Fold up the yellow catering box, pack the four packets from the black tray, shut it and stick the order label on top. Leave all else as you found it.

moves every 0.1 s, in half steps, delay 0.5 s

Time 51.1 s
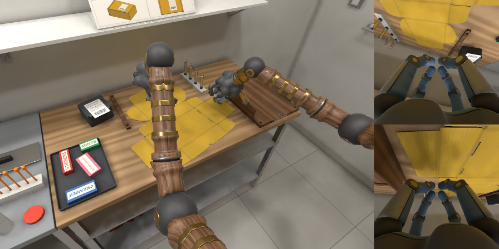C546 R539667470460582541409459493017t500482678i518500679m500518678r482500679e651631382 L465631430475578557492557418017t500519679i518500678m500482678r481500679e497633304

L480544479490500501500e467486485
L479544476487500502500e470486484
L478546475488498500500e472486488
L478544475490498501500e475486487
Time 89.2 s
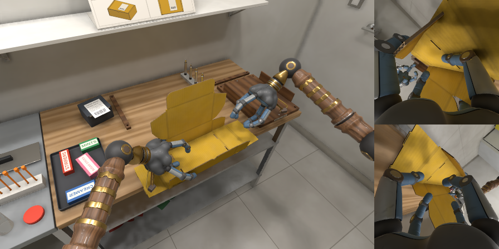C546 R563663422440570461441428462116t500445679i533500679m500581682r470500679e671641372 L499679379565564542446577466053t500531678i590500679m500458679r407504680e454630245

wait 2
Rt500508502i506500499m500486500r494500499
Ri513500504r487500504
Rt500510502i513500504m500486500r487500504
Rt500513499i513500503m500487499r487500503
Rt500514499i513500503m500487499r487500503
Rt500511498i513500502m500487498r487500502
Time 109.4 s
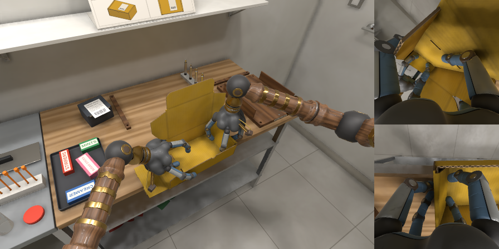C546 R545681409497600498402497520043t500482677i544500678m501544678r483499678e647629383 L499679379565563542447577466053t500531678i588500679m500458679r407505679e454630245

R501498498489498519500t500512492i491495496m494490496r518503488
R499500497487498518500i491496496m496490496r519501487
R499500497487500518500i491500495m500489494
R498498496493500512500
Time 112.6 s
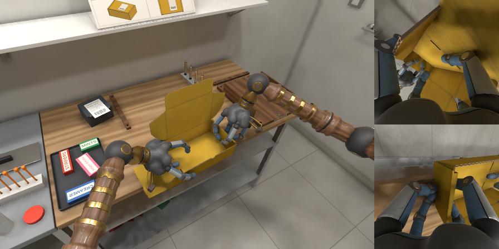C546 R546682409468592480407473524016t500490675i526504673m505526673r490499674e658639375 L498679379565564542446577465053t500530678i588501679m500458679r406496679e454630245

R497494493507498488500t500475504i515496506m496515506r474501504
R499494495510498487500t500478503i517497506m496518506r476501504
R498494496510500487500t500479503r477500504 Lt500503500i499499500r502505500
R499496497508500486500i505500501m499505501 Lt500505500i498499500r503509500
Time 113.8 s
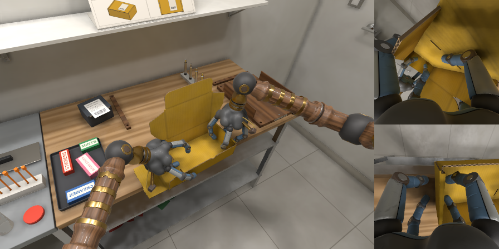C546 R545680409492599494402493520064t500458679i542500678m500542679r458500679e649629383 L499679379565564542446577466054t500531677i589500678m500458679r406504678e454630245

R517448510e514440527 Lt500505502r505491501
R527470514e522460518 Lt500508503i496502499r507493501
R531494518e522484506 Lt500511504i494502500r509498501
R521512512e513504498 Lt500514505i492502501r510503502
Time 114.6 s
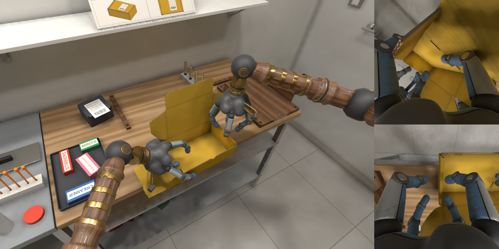C546 R549664414497600498402498520064t500458679i542500678m500542679r458500679e652611392 L498679379565564542447577465052t500529677i589501678m500458679r407494679e454630245

Rm502501502
Ri501502503
R504526500
Rm503501503
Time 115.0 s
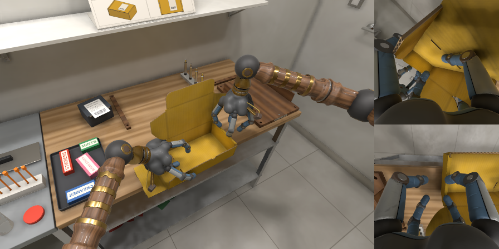C546 R549665414496600498402496520064t500458679i542499677m499541678r458500679e653612391 L499679379565564542446577466054t500531678i588502678m500458679r407497679e454630246

R503522499i501502503m503501503
R503500499
R503478499i501503503
R498468496502500497500 Lt500502501i500498501r499504499
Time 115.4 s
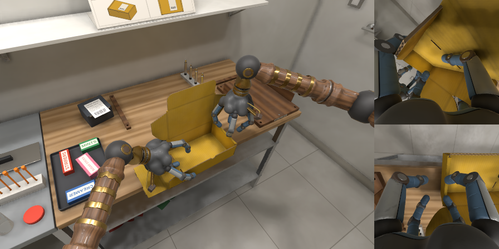C546 R549665414494600497402495520064t500458679i541499677m499541677r458500679e653613391 L499679379565563542447577466053t500531678i587502678m500458679r408497679e454630246

R488466488499500502500i500500499m500500499 Lt500503501i500497501r498507498
R463478473493502512500i499498498m499499499e482502499 Lt500504502i500495501r498509498
R438490456488502521500e475520492 Lt500507503i499496501r499508498
R422496447485502526500i500499499m499500499e472532485 Lt500510504i498498501r501503500
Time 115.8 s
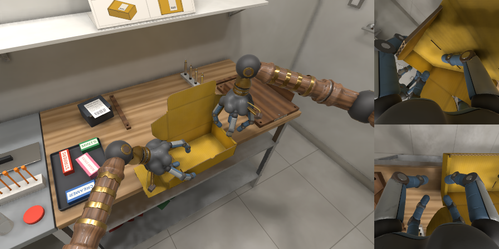C546 R550664414495600497402496520064t500458679i542500680m501542680r458500679e652612391 L499679379565563542447577466053t500530678i587502678m500458679r408497679e454630246

R420496447484504527500e471538483 Lt500513505i497502500r502497501
R433498455486504524500e475536483
R451504466489502519500e484532484
R474520482493502512500 Lt500503501i500503499r501495501
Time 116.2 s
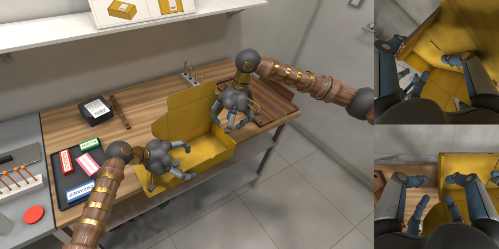C546 R544659410490599494403492521064t500458679i542500679m501542680r458500679e649612391 L499679379565564542446577466052t500529677i588498679m500458679r406504678e454630245

R494544494497500505500 Lt500504501i500504499r501493502
R503564499 Lt500506502i499504499r502491502
R503574499 Lt500509503r503494502
R503566499e502528485 Lt500512504i498501500r504499501
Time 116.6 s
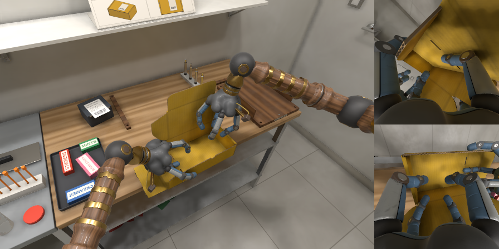C546 R526659399472594482406476525064t500458679i542500679m500542679r458500679e644619388 L499679379565564542447577466053t500530678i587499679m500458679r407503678e454630245

R503554499e502518489 Lt500515505i497498501r504505500
R503540499
R503532499
R502522501
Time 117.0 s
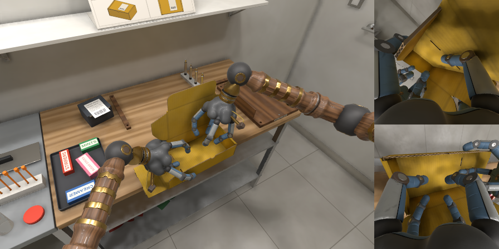C546 R525669398470593481407475526064t500458679i542500679m500542679r458500679e645627384 L499679379565564542447577465052t500529677i588502678m500458679r407495680e454630245

R500520500
R500520500
Rt500497502
Rt500496503r498498502
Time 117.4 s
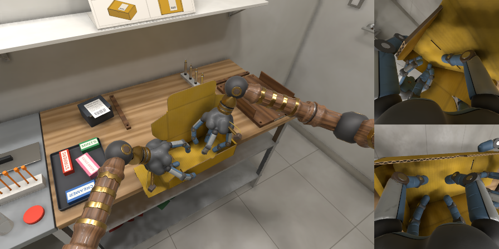C546 R525681398470593481407475525064t500458679i542500679m500542679r458500679e645630382 L499679379565563542447577466054t500531678i587501679m500458679r408498679e454630245

Rt500498501i496500499m500497499r501498500
Rt500501500i493500498m500493498r504498499 L500504500
Ri494500498m500494498 L499492497
Rt500499501i497500499m500497499r501498500 L492480493498498499500
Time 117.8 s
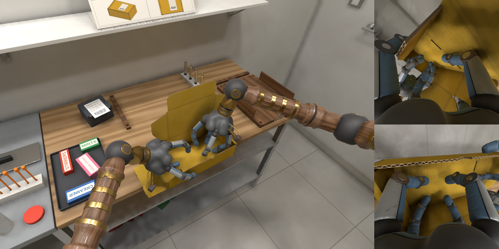C546 R525681398471594481406476526061t500461677i542500679m500542679r460502678e645630382 L499679379565563542446577466054t500531678i587501679m500458679r408498679e454630246

Ri501500500 L476480486495498504500
Rt500496503m500502501r497498502 L462488477493498512500t500491497i500499500r501501499e477464491
Rt500495503i502500501 L456494472489498519500t500481494i500499500r501502499e471450494
Ri502500501m500503501r496498502 L456498472485500521500t500486496i499499500r501503499e473448502
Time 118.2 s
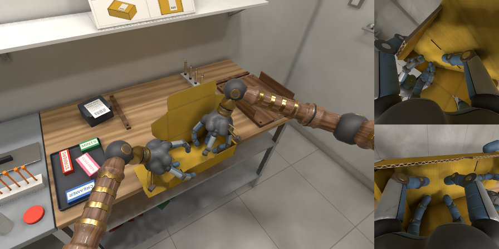C546 R525682398471594481406477526052t500464675i536500677m500536677r464502676e645630382 L499677379565563542447577466058t500536680i587501679m500458679r407500679e454630246

Ri502500501 L470504480489500514500t500499500i498500500e484466507
Ri502500501r496499502 L487510490495500509500t500506502i497500500
Rm500502501 L496520495i497501500r500499500
Rt500495503r495499502 L499524497t500503501i499501501r499497501
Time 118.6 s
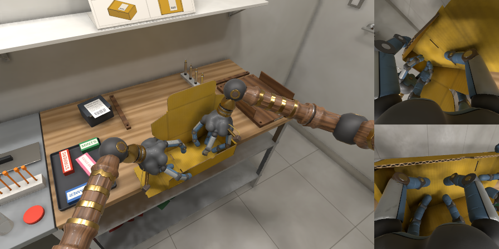C546 R525682398471594481406476526053t500464676i537500677m500537677r464501677e645630382 L491676375559571539441571461054t500531678i588500679m500458679r408500679e450623243

Ri501500500 L500518500i499502501
R498514499 Lt500504502i500502501
Ri501500500 Lt500510504i500501500
Lt500514505i501499499r501501500
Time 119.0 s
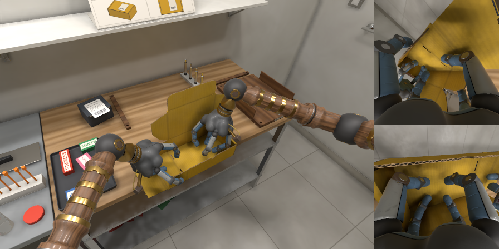C546 R525682398471594481406476526056t500464676i539500678m500539678r464501677e645630382 L487678372553577535436564458053t500531679i587499679m500458679r408502678e448619243

Ri501500500 Lt500518506i489499501r509501501
Lt500522507i487499501r513501502
Lt500524507r513500501
Lt500524507i487499500r513500501
Li487498500r513499501
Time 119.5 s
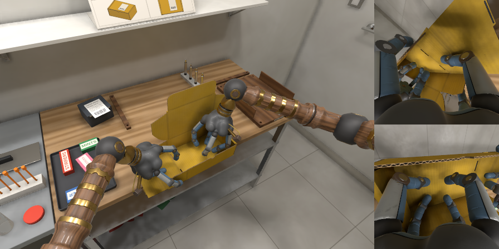C546 R525682398471594481406476525056t500464676i540500679m500540679r464501677e645630382 L486680371553577535436564458050t500528677i587501679m500458679r407499679e448620243

Li487497500r513499500
Li488496500r513498500
Lt500521507i488496500r513498500
hold
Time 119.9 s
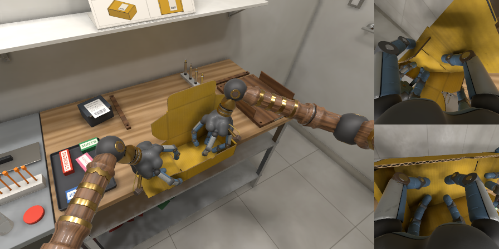C546 R525682398471594481406476525056t500464676i541500679m500540679r464501677e645630382 L487680372553577535436564458054t500531678i578501680m500458679r417501680e448620243

hold
hold
hold
hold
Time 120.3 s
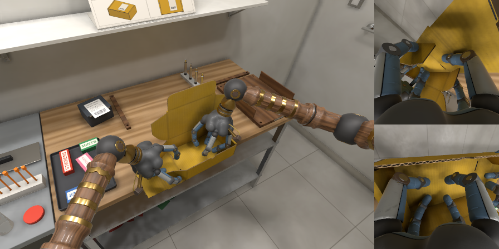C546 R525682398471594481406476525056t500464676i541500679m500540679r464501677e645630382 L487679372553577535436564458054t500531678i569499681m500458679r425500681e448620243

Lt500501500i488503498r511501499
Lt500500499i490503500r513501499
Li492502500r511501499
Lt500504502i499498501r505499500
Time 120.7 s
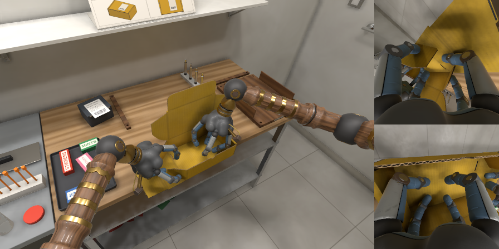C546 R525682398471594481406476525056t500464676i541500679m500540679r464501677e645630382 L487679372553577535436564458054t500531678i565497681m500458679r430499681e448620243

Lt500508504i499497500r501498500
Lt500512506i498498500r502498500
Lt500514506i497498500r504499499
hold
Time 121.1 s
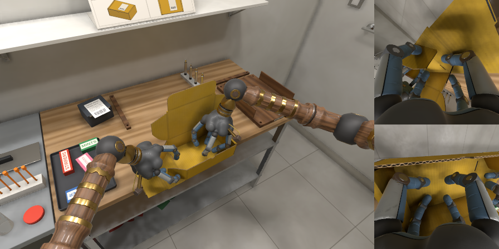C546 R525682398471594481406476526056t500464676i541500679m500540679r464501677e645630382 L486680372553577535436564457050t500528676i559500680m500458679r437500681e448620243

hold
hold
hold
L491490492t500502501i499499500r502500500
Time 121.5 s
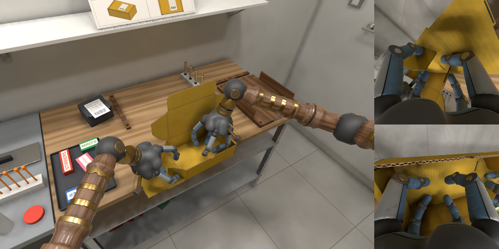C546 R525682398471594481406476526056t500464676i541500679m500540679r464501677e645630382 L486680372553577535436564458051t500528677i559500681m500458679r438500681e448620243

L479474485t500499500i501500500r499500500
L483468490499496497500t500498499m500499500
L498470496496492495500t500500499i502500500m500498500r498500500
L503474499491486492500t500503500i502500500m500497500r497500500e493486500
L502476501487478490500t500504500i503500500m500496500r497500500e492484498
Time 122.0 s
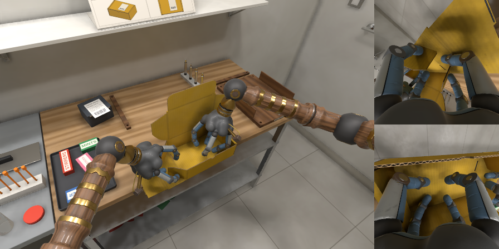C546 R525682398471594481406476526056t500464676i541500679m500540679r464501677e645630382 L486679371553577535435564458054t500531679i558499681m500458679r439500680e448620242

L502480501486472489500t500514500i506500498m500491500r492500499e495490497
L502480501487470487500t500523501i511499497m500487500r488500499e496492495
L502482501485470486500t500525501i515498497m500483500r485500499
L502486501483470485500t500525501i520498497m500482500r484500499
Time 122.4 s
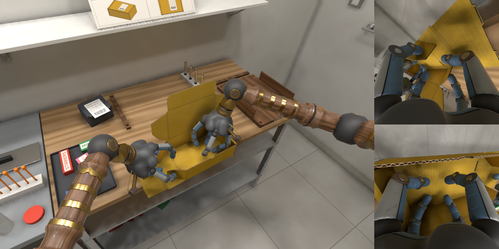C546 R525682398471594481406476526057t500464676i541500679m500540679r464501677e645630382 L483674369553577536439564453054t500530678i560500681m500456679r438500680e446617240

L502488501483470485500t500521500i518500499m500481500r483500499
L502486501485470486500t500520500i515501500m500481500r483500500
L502488501486472485500t500515500m500485500r486500500
L502490501484474484500i503500501m500492500r493500500e497494501
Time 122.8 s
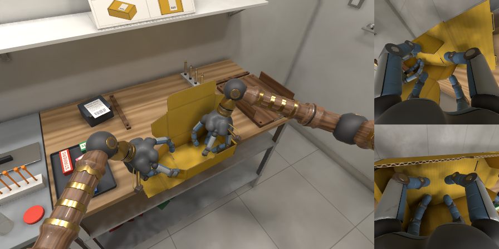C546 R525682398471594481406476526057t500464676i541500679m500540679r464501677e645630382 L483669370552576539459562433089t500552679i571500679m500444679r426500679e445614238

L502492501484476484500i499500501r499500500e498494503
L503494502487482483500i496500501r503500500e502502504
L509504505497490482500i495500500r504500500
L517512510505498480500i495500500r505500500
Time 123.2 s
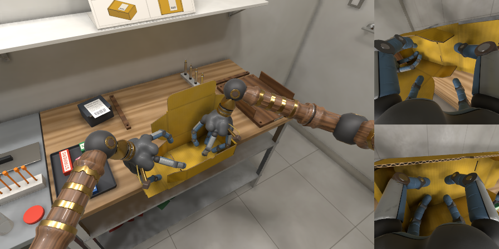C546 R525682398471594481406476526056t500464676i541500679m500540679r464501677e645630382 L483666370552575542483556419136t500578679i591500678m500422679r405500679e444614236

L532516517513504478500i495500500r505500500
L543514526518508474500i495500500r505500500
L550510530519506476500r505500500e537564520
L551504531517504480500t500503500i499500500m500501500r501500500e533550522
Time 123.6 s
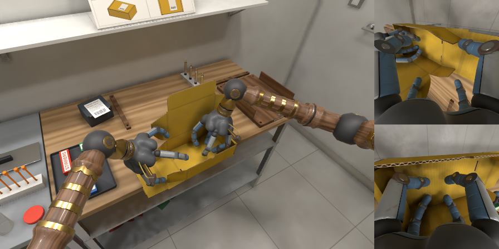C546 R525682398471594481406476526057t500464676i541500679m500540679r464501677e645630382 L484665371555572542501550413143t500581679i589500679m500419679r405500679e445615236

L550500530513502482500t500497500i493500500m500508500r508500501e531542523
L551498531510500483500t500495500r507500501e531538523
L557498534508498486500t500493500i492500500m500508500r510499501e528534526
L564498536509500489500t500492500i493500500r512498501e529532529
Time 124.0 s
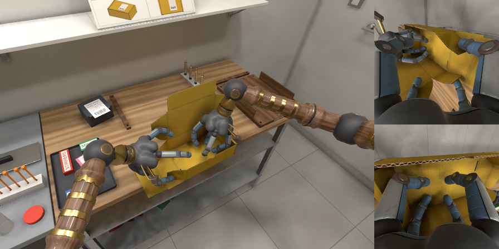C546 R525682398471594481406476526056t500464676i541500679m500540679r464501677e645630382 L491667375568557546508557418144t500582679i583500679m500419679r410500679e452629239

L551500531508500491500t500494500i494500500m500504500r511498500e526526527
L536500522504500493500i494500500m500504500r510498500
L519498511t500499500i499500500m501500500r505499500
Lt500503500i503500500m500496500r501499500
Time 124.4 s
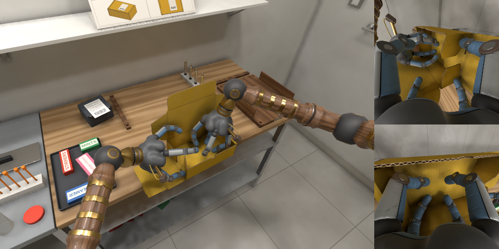C546 R525682398471594481406477525057t500464676i541500679m500540679r464501677e645630382 L500667381574545550514563423136t500581679i577500679m500425679r412502679e457636243

L501500498501498498500t500504500i506500500m500494500r497499500
Lt500505500i506500500m500494500r495499500
L498500496t500505500i505500500m500495500
L487498490499498502500i504500500m500496500r495499500
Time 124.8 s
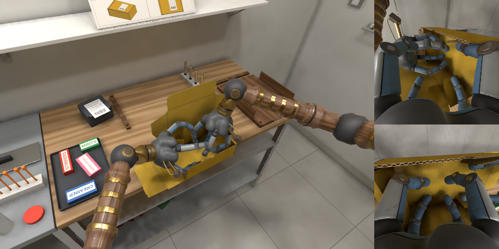C546 R525682398471594481406476526056t500464676i541500679m500540679r464501677e645630382 L510667387577539551517565426124t500573679i570500679m500430679r426501679e461639247

L458494473496494507500i503500500m500497500
L432488457494490510500t500502500i503500500r496499500e469474454
L423482449494490510500t500502500m500498500e466468447
L425474450494490506500e474472450
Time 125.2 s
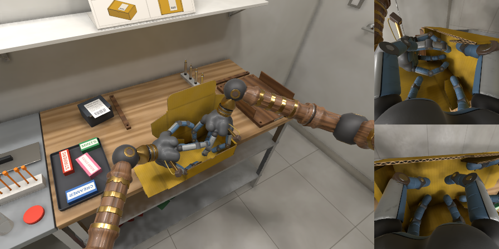C546 R525682398471594481406476526056t500464676i541500679m500540679r464501677e645630382 L511667387577538552518565426132t500576679i576500679m500424679r425501679e461640247

L427462454495490504500t500502500i502500500m500497500r498500499e478472452
L432456457498492503500r498500499e479472457
L460470474499496502500e488482477
L487490490r499500500e497494498
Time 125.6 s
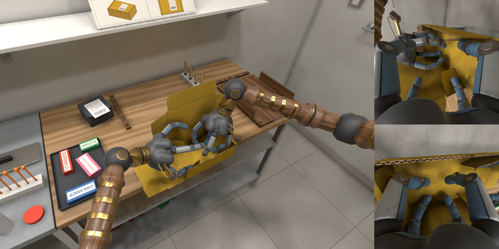C546 R525682398471594481406476526056t500464676i541500679m500540679r464501677e645630382 L500665381572543555519564425138t500579679i579500679m500421679r421500680e456635237

hold
hold
hold
hold
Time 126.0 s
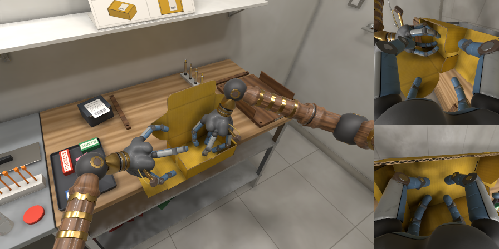C546 R525682398471594481406476526056t500464676i541500679m500540679r464501677e645630382 L484658371566547559522563425143t500581679i581500679m500419679r419500679e452630227

L490498459t500494500i495500500m500505500r506500500
L479498415t500488500i489500500m500510500r511500500
L471498396501498498500i489500500m500511500r512500500e514514410
L473500402t500493500i488500500m500511500r512500500e518510415
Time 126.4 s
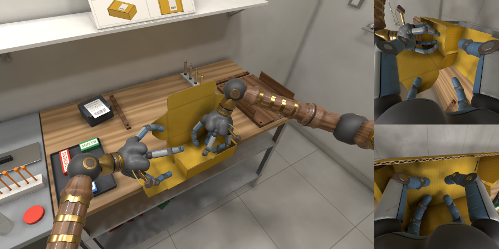C546 R525682398471594481406476526056t500464676i541500679m500540679r464501677e645630382 L484657371566547558522562425143t500581679i581500679m500418679r418500679e452630227

L471502415501498498500t500494500i488500500m500512500r512500500e522512429
L473506428502498497500t500490500i488500500m500512500r512500500e524514440
L473520440504498493500t500489500i488500500m500512500r512500500e530522450
L472536449507496492500t500488500i488500500m500513500r512500500
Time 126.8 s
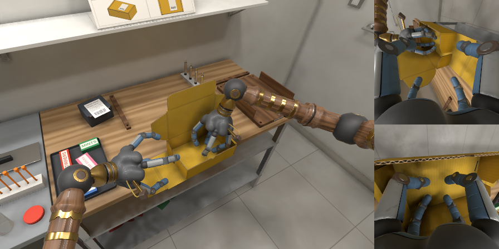C546 R525682398471594481406476526056t500464676i541500679m500540679r464501677e645630382 L480657356566547559523562425126t500572679i573500679m500426679r427500679e455633213

L475564460511492490500t500488500i488500500m500513500r512500500
L479588469512490488500t500490500i494500500m500506500r505500500e563564484
L488598481512492488500t500495500i496500500m500505500r504500500e557560502
L493598491511494490500i496500499m500504499r504500499e549554515
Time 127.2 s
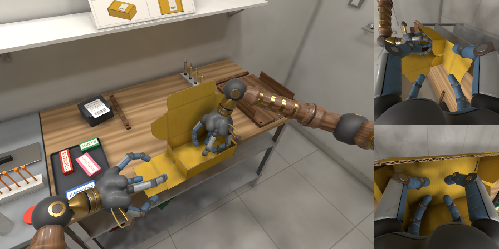C546 R525682398471594481406476526056t500464676i541500679m500540679r464501677e645630382 L472660339565542563528564428099t500560679i558500679m500441679r442500679e461636198

L498596499508496491500t500496499i491500498m500510498r509500498e544548524
L500594500507496492500t500499500i499500500m500501500r501500500e538540530
L503590502506498494500e529532534
L509582508505498496500i504500501e519524535
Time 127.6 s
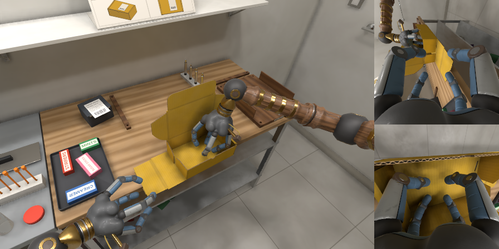C546 R525682398471594481406476526056t500464676i541500679m500540679r464501677e645630382 L468679333564530570538567437078t500549679i549500679m500451679r451500679e474649193

L519552516
L527524521m500499500
L542506527
L549500531
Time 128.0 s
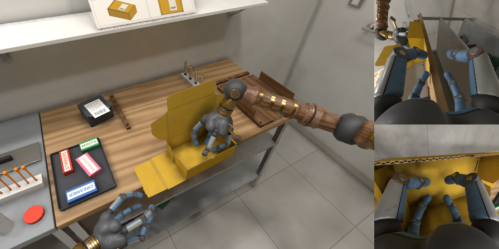C546 R525682398471594481406476526056t500464676i541500679m500540679r464501677e645630382 L468696333564522573543569441073t500547679i546500679m500455679r454500678e483659199

L533498522
hold
hold
hold
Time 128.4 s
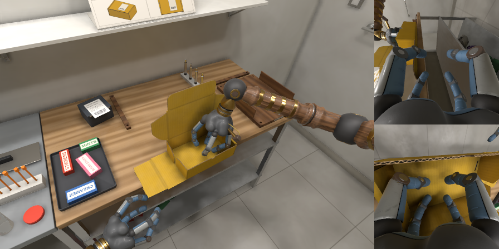C546 R525682398471594481406476526056t500464676i541500679m500540679r464501677e645630382 L474704338564521574544569442075t500548679i547500679m500453679r453500679e487663203

L501476498e489490491
L503450499499500502500
L502440501496502502500
L503440502495504504500
L505440503493508508500e456466492
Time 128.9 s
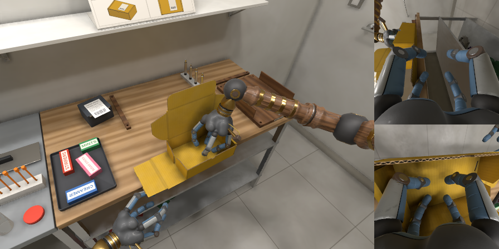C546 R525682398471594481406476526056t500464676i541500679m500540679r464501677e645630382 L478704340564521574544569442075t500548679i548500679m500453679r453500679e488664204

L506440506488510512500
L508440510485512517500m501499500
L512440514484514519500
L515442518482514519500m501498500
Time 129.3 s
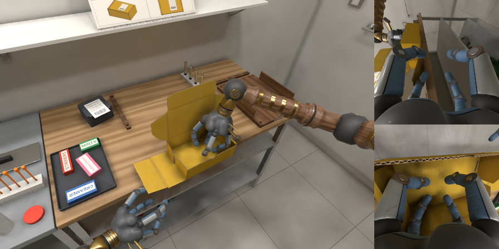C546 R525682398471594481406476526056t500464676i541500679m500540679r464501677e645630382 L478693341565524572542568440075t500548679i548500679m500453679r453500679e484660200

L518444520480514521500e421422534
L525448524482516522500e424418545
L530450527484518523500m501498500
L534454529485520521500m501498500
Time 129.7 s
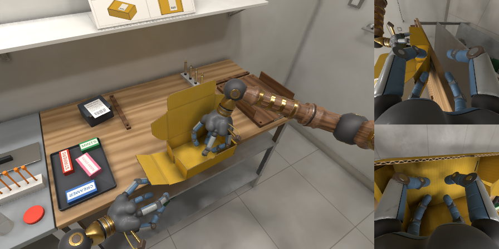C546 R525682398471594481406476526056t500464676i541500679m500540679r464501677e645630382 L479682342567537565530566431075t500548679i548500679m500453679r453500679e470649201

L533460534485520521500
L535468539487520522500
L532472545489518522500e465430593
L517480550491510518500
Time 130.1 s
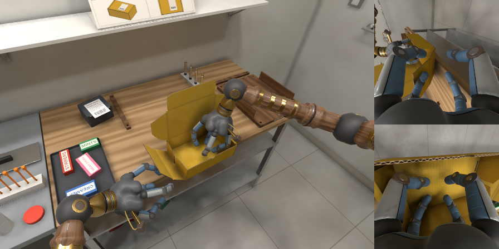C546 R525682398471594481406476526056t500464676i541500679m500540679r464501677e645630382 L484670347566558548509557418075t500548679i548500679m500453679r453500679e454631210

L501486552491502515500
L493490554492496514500
L495494555495492513500m500497501
L507498555496488511500e499470556
